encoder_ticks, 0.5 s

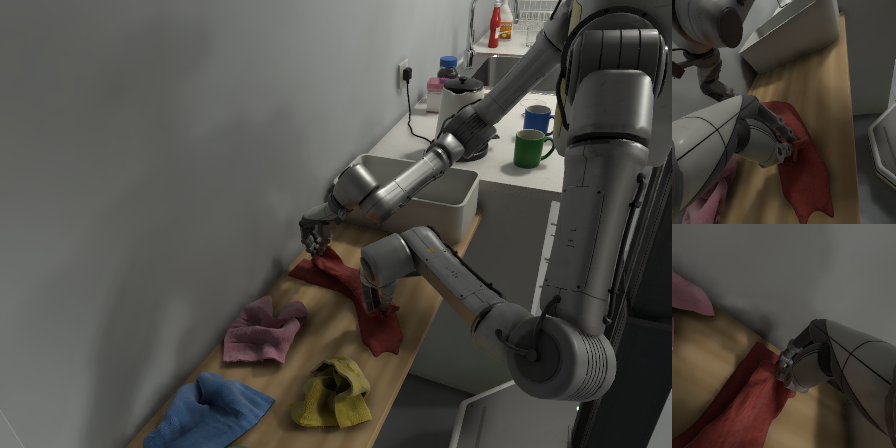R joints 38 5 -65 71 0 -72 79, 629 65 58, 0 0 -100, 100 -7 0, 0, tips 19 49 132, 23 62 136, 6 58 134, -11 55 131. L joints -3 43 -36 121 42 -55 -17, 413 209 57, 0 0 -100, -52 86 0, 0, tips 18 -49 132, 30 -59 136, 6 -58 136, -11 -52 132. Torso joints 925. Camera 139 1014 818, 35 -77 -54, -92 -38 -6
2480,2106,1305,2858,2044,1229,2949,0,19,49,132,23,62,136,6,58,134,-11,55,131,2017,2532,1642,3425,2523,1425,1853,0,18,-49,132,30,-59,136,6,-58,136,-11,-52,132,925

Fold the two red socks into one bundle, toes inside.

2470,2102,1287,2875,2033,1211,2967,0,20,74,119,21,41,127,6,51,131,-11,55,131,1989,2555,1660,3428,2546,1444,1825,0,21,-75,119,21,-39,127,6,-47,130,-11,-52,132,926
